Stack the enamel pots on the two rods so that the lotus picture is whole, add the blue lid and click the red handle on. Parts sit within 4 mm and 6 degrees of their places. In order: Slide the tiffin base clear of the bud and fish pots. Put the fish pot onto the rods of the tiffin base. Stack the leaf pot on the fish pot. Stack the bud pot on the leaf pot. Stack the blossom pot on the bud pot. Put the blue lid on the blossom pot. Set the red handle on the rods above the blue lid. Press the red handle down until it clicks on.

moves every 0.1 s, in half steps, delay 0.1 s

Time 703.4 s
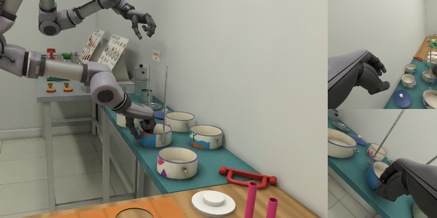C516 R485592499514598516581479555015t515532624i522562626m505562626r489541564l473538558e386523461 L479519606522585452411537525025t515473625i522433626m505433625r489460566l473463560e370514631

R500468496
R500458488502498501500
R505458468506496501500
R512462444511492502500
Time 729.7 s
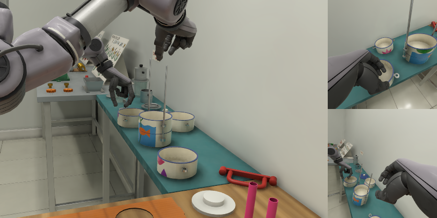C516 R500520453483585550548463579025t515527624i522567625m505567625r489540566l473537559e438523365 L463579545504592462404492472025t515473624i522433625m505433625r489460566l473462560e366533518

L499494521493534484500
L500496523493536484500
L500500523494536483500
L500504523494536483500
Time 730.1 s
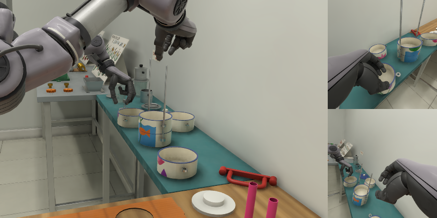C516 R500520453483585550548463579025t515527624i522567625m505567625r489540566l473537559e438523365 L463578549504590457400504499025t515473624i522433625m505433625r489460566l473462560e363529535

L501506522493534484500
L501506522493536484500
L501508522494536483500
L499510521494536483500
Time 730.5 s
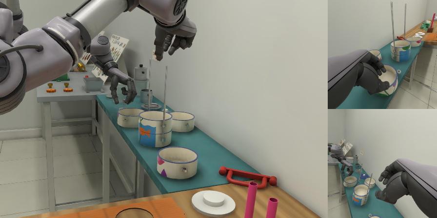C516 R500520453483585550548463579025t515527624i522567625m505567625r489540566l473537559e438523365 L463579553503588452404516524025t515473624i522433625m505433625r489460566l473462560e368525547

L499510521494536483500
L500510519496536484500
L501510517497532486500
L503508511497524489500
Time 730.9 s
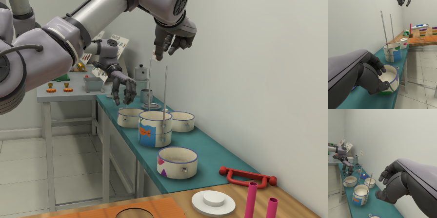C516 R500520453483585550548463579025t515527624i522567625m505567625r489540566l473537559e438523365 L463581558501586449417529547025t515473624i522433625m505433625r489460566l473462560e378523553

L500506507497516493500
L498504503498508496500
hold
L500500500
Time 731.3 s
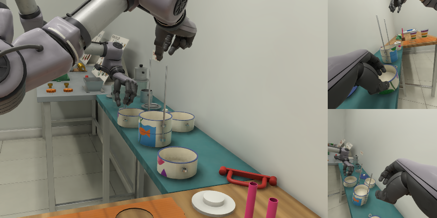C516 R500520453483585550548463579025t515527624i522567625m505567625r489540566l473537559e438523365 L463582559500585447423534554025t515473624i522433625m505433625r489460566l473462560e386522554

hold
hold
L500508500
L500520500t500498500m500501500
L500534500502500501500t500495500i500503500m500505500
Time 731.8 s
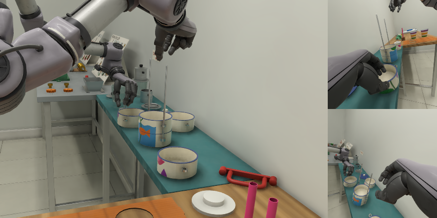C516 R500520453483585550548463579025t515527624i522567625m505567625r489540566l473537559e438523365 L463584559500585447423534554025t515473624i522433625m505433625r489460566l473462560e387522554

L500542500
L497536501t500496500i500503500m500505500
L497524501t500496500i500504500m500505500
L500512500m500505500
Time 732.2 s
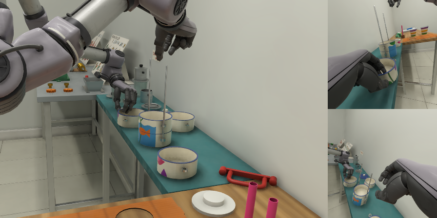C516 R500520453483585550548463579025t515527624i522567625m505567625r489540566l473537559e438523365 L462591559499585447423533554016t515468624i522436625m505438625r489460566l473462560e392522553

Lt500496500i500504500m500505500
Lt500496500i500504500m500505500
Lt500496500i500504500m500505500
L497500501500498500500t500496500i500504500m500505500
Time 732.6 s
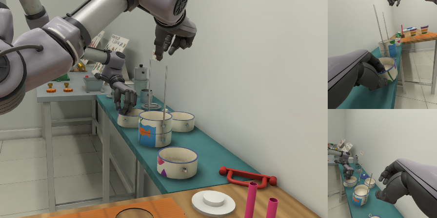C516 R500520453483585550548463579025t515527624i522567625m505567625r489540566l473537559e438523365 L463592559500585448423533555006t515463624i522441625m505444625r489460566l473462560e393522553

Lt500496500i500504500m500500499
Lt500501500i500504500m500499499
Li500504500
Lt500496498i500501499m500504499
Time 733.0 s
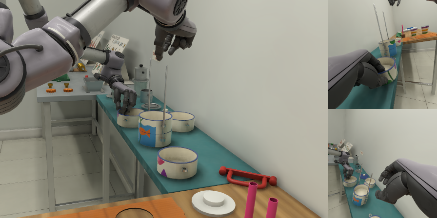C516 R500520453483585550548463579025t515527624i522567625m505567625r489540566l473537559e438523365 L462592559500585448423533554002t515462625i521445626m505445625r489460566l473462560e392522553

Lt501488496i500504498m500506498r500500498l500500498
L502502501t502482494i499507497m500509497r500500497
Lt502483494i499508497m500508496l500500497
L502500501r500500497
Lm500509496r500500497l500500498
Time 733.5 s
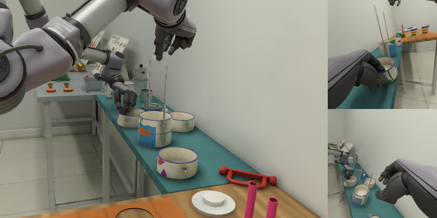C516 R500520453483585550548463579025t515527624i522567625m505567625r489540566l473537559e438523365 L463592559500585448423533554000t515459624i521445625m505447625r489460563l473462557e393522553

Ll500500498
Lr500500497l500500498
L500492500500498500500
L503480499500494500500r500499497l500499498
